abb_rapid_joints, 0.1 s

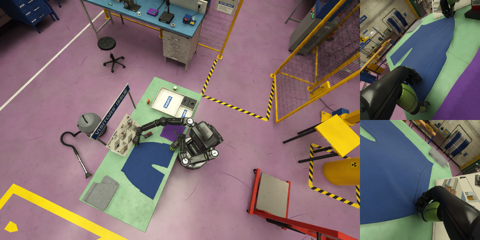R joints 75 41 -61 37 91 -63 -41, 662 -402 17, 1 0 -100, 87 49 1, 0, tips 16 49 122, 23 61 125, 4 62 123, -13 59 121, -27 60 110. L joints 84 -15 -98 106 50 -113 126, 326 -136 19, 9 2 -100, -98 -17 -9, 57, tips 15 -10 125, 21 -83 125, 4 -83 125, -12 -83 121, -27 -85 110. Torso joints 306. Base. Camera 632 232 1893, -28 -30 -91, -83 56 7
T_ROB_R: MoveAbsJ [75.0,40.6,-60.6,37.3,91.3,-62.5,-41.4], vmax, fine, tool0;
T_ROB_R: g_MoveTo 0.0;
T_ROB_R: Set_thumb [16.0,48.5,122.3];
T_ROB_R: Set_index [22.7,60.9,125.5];
T_ROB_R: Set_middle [4.0,61.9,123.2];
T_ROB_R: Set_ring [-12.5,58.8,121.2];
T_ROB_R: Set_little [-27.2,60.0,109.6];
T_ROB_L: MoveAbsJ [84.5,-15.2,-98.3,106.0,50.1,-112.7,126.2], vmax, fine, tool0;
T_ROB_L: g_MoveTo 57.5;
T_ROB_L: Set_thumb [15.0,-10.3,124.6];
T_ROB_L: Set_index [20.8,-82.6,125.1];
T_ROB_L: Set_middle [4.1,-83.0,125.1];
T_ROB_L: Set_ring [-12.2,-83.5,121.4];
T_ROB_L: Set_little [-27.3,-84.9,109.6];
Set_torso [306.3];
Set_base [0.0,0.0,0.0];

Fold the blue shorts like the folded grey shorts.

T_ROB_R: MoveAbsJ [74.9,40.5,-60.7,36.9,91.3,-62.5,-41.7], vmax, fine, tool0;
T_ROB_R: Set_thumb [19.7,78.1,103.8];
T_ROB_R: Set_index [20.1,40.5,117.3];
T_ROB_R: Set_middle [4.1,58.6,121.8];
T_ROB_R: Set_ring [-12.5,59.4,121.1];
T_ROB_R: Set_little [-27.1,60.0,109.6];
T_ROB_L: MoveAbsJ [84.3,-15.2,-98.5,105.9,49.8,-112.5,126.2], vmax, fine, tool0;
T_ROB_L: g_MoveTo 57.0;
T_ROB_L: Set_thumb [14.8,-10.4,123.9];
T_ROB_L: Set_index [20.5,-83.1,125.4];
T_ROB_L: Set_middle [4.1,-83.0,125.0];
T_ROB_L: Set_ring [-12.1,-83.5,121.3];
T_ROB_L: Set_little [-27.9,-84.2,110.0];
Set_base [-0.1,-0.1,0.0];
